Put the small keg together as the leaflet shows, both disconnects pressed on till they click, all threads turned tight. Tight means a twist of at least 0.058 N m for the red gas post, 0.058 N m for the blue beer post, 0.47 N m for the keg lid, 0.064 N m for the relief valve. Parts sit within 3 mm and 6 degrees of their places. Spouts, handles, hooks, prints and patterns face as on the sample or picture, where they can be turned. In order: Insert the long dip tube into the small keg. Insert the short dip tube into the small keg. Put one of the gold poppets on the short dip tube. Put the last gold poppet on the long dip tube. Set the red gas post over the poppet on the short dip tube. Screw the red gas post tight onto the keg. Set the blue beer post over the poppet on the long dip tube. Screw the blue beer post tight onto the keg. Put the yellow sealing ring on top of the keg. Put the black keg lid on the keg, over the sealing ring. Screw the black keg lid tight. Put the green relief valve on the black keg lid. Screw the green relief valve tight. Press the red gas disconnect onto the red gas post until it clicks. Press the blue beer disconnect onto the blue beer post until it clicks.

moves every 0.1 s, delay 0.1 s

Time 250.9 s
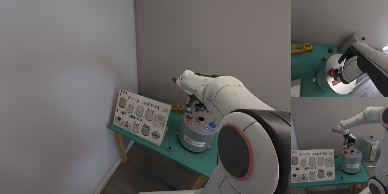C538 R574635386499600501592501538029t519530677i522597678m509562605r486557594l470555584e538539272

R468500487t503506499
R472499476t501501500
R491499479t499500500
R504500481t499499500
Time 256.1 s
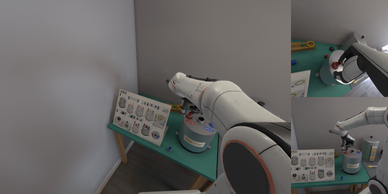C538 R566635377500600501592500539025t522536677i521601678m509562605r486557594l470555584e536538260

R532499512i500492499
R528500523i499502501
R509500520i499506501
R497499518
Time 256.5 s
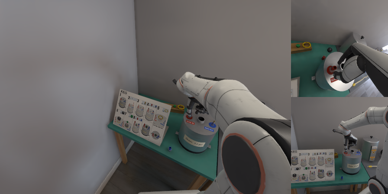C538 R575635382499600501592501538023t519534677i522593678m509562605r486557594l470555584e537539267

R494499521
R484500508t504506499
R468500486t503506499
R472498476t501501500
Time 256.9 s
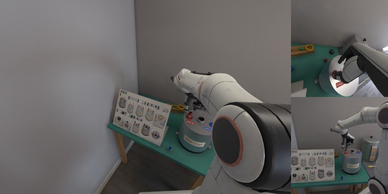C538 R569635386499600500592500538023t522535676i521597678m509562605r486557594l470555584e537539269

R491499480t499500500
R503500488t499499500
hold
Ri500493499
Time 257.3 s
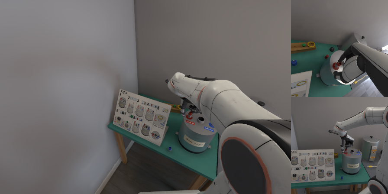C538 R565635380500600502592499539026t522536676i521603679m509562605r486557594l470555584e536538264

Ri500492499
R499500498i501491499
R500500491i501490499
R501500481i501489498
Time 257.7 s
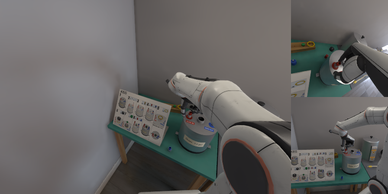C538 R565635379500600501592500539026t522536676i521603679m509562605r486557594l470555584e536538262

R514500491i501488498
R532500513
R531501524i500502500
R512500521i499505501
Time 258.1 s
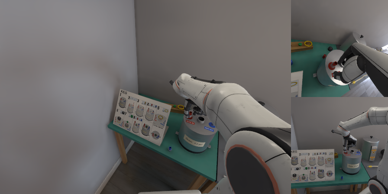C538 R574635380499600501592500538020t522535676i522592677m509562605r486557594l470555584e537538266

R498499518i499505501
R495499521t504505500
R484499508t505508499i500502500
R467499485t503508499
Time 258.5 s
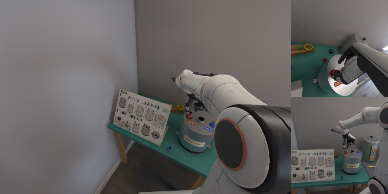C538 R574635387499600501592500539028t520530677i522596678m509562605r486557594l470555584e538539272

R471498474t500501500
R489499478
R502500481
R505501477t499499500i499493499
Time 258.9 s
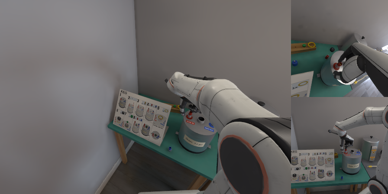C538 R565635380500600502592499539026t522536676i522605679m509562605r486557594l470555584e537538262

R516500491i500491499
R533500514i500493499
R530500524i500499500
R513500521
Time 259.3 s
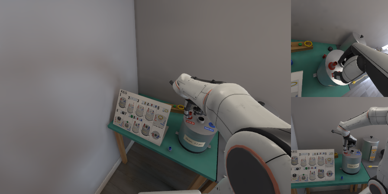C538 R572635379499600502592500539023t521535676i521596678m509562605r486557594l470555584e537538263

R498499518
R495499521t505505500i500501500
R484500508t506508499
R468500485t503508499
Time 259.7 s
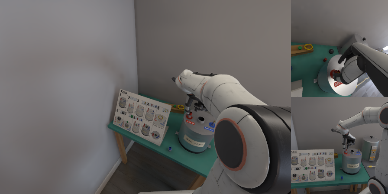C538 R574635388499600501592500539026t521533677i522597678m509562605r486557594l470555584e537539272

R470498474t500501500
R488498478
R502500480
R505501477t499499500i499493499
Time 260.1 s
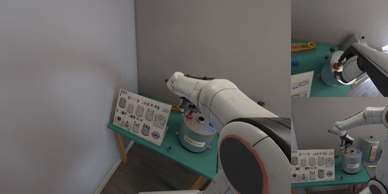C538 R565635380500600502592499539027t522536677i522605679m509562605r486557594l470555584e537538262

R516500491i500490499
R533499514
R530500524i500499500
R512501521i500501500
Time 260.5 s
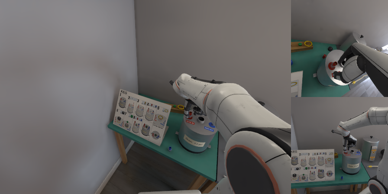C538 R572635379499600502592500539023t522535677i521596678m509562605r486557594l470555584e537538263

R499500518i500502500
R496499521t504505500
R484499508t505508499
R467499485t503509499
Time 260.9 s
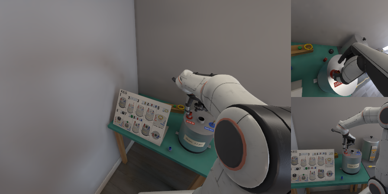C538 R574635388499600501592500539026t521533677i522598678m509562605r486557594l470555584e537539272

R470498474t500502499
R489499478t499499500
R502500480
R505501477i499493499
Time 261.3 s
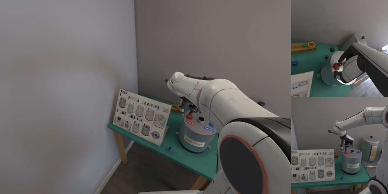C538 R565635380500600502592499539026t522536676i522605679m509562605r486557594l470555584e537538262

R516500491i500491499
R533500514i500494499
R530500525i500499500
R512500521
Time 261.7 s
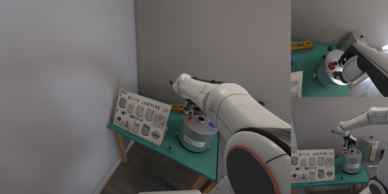C538 R574635380499600501592500538023t522535676i521596678m509562605r486557594l470555584e537538266

R499499518
R496499520i500501500
R484499508t505508499
R467500486t503508499
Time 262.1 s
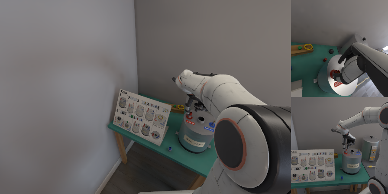C538 R574635388499600501592500538026t521533677i521598678m509562605r486557594l470555584e537539272

R470499475t501502500
R489499478t499499500
R502500480
R505500477i500493499
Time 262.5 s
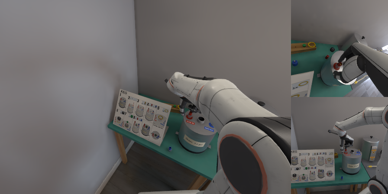C538 R565635380500600502592499539027t522536676i521605679m509562605r486557594l470555584e537538262

R516500491i500491499
R533500514i500493499
R531501524i500499500
R512500520i500501500
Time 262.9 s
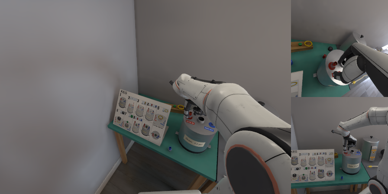C538 R574635380499600501592500538023t522535676i521596678m509562605r486557594l470555584e537538266

R500499511
R499498505t504505500
Rt504507500
Rt505509500
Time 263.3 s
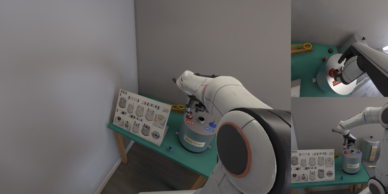C538 R575635384499600501592500539030t519529677i522597678m509562605r486557594l470555584e537539269

Rt505510499
Rt505511499
R501500501t505512498
R496500498t504513498
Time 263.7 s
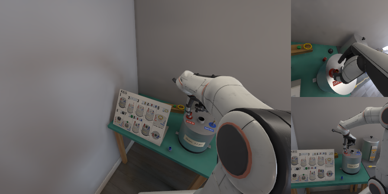C538 R575635384499600501592500539029t521530678i522597678m509562605r486557594l470555584e537539269

R488500494t504514498
R488506493t502512498
R494514496t500505499
R498514498t498495500
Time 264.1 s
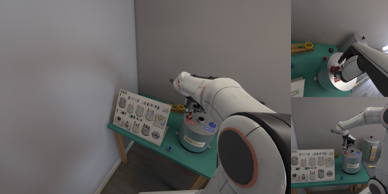C538 R571637382500600501592500538016t524543675i522597678m509562605r486557594l470555584e537538268

Rt497493501
R500500499t498493501
hold
Rt499500500
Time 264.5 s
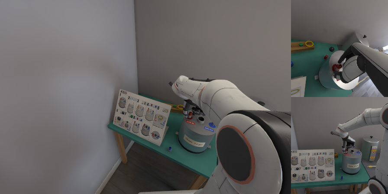C538 R570640382500600501592500538023t522536676i522597678m509562605r486557594l470555584e537539268

Rt500505500i500496500
hold
Rt500504500
Rt500503500i500496500
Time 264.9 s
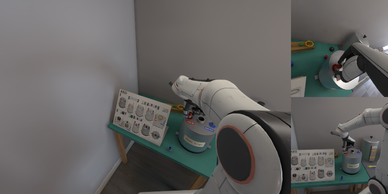C538 R570640382499600501592500538016t522541676i522594678m509562605r486557594l470555584e537539268

Rt500503500
Rt500503500i500496500
Rt500503500i500496500
Rt500503500i500496500
Rt499500500i500496500
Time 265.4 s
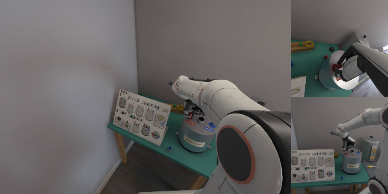C538 R570640382499600501592500538011t522544677i522589678m509562605r486557594l470555584e537539268

Rt499499500i500496500
Ri500496500
Rt500501500i500499500
Rt501506498i501495498m500500499r500500498l500501499
Rt501512497i502490496m500499495r500500496l500500496
Rt501514497i502488496r500500496l501500496
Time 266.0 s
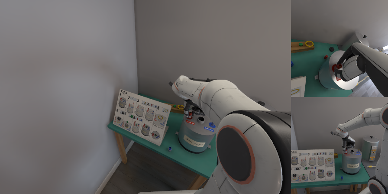C538 R570640382499600501592500538008t521545676i522585678m509562605r486557593l470556584e537539268

Rm500500495r500500496l501501496
Rt501512497m500500495r500500496l501501496
Rr499500496
Ri502488496m500500496r499501496l500501497
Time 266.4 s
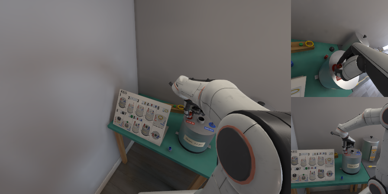C538 R570640382499600501592500538006t521546676i523585678m509562598r486557587l470556578e537539268

Rm500500496r500501496l500501497
hold
R500499500500508500500m500500496r500501496l500501497
R500499500500519500500
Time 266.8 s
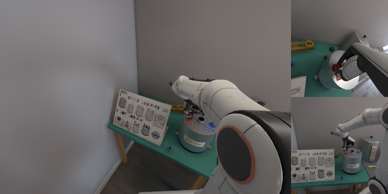C538 R570640382499600501593500537007t522546676i523585677m510562594r486558583l470557575e537539269

R500499500500525500500m500501497r499502498l500501498
R500499499500526500500
R500499499500526500500m500502498r499502499l500501499
R500499500499526500500
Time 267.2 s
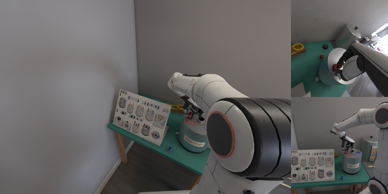C538 R570640381499600502600500506007t521546676i523585677m510563590r486559580l469559573e537540277

R500499500499527500500
R500500499499526500500
R500500499500526500500
R500499499500527500500
